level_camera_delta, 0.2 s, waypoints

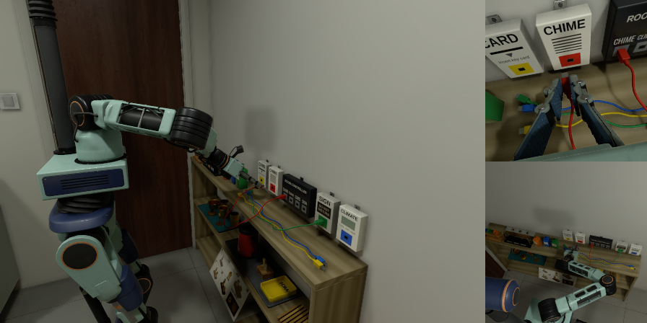R 59 411 1070, 72 62 33, 45 -6 -89, 14. Base. Camera 501, 0 28 96, 100 0 0

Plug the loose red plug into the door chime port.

R522506496501505509486
